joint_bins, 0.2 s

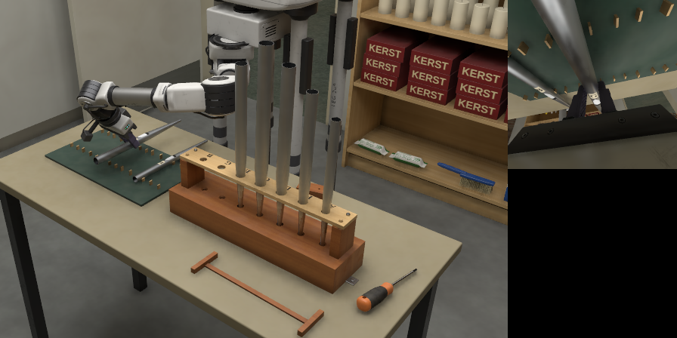R joints -41 103 93 115 50 91 -71, 547 -129 60, -53 0 -85, -1 -100 0, 23. Torso joints 520. Base. Camera 1604 1139 933, -68 -52 -51, -62 79 1

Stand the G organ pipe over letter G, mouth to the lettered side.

110 143 108 136 119 137 129 38 128 128 128 128
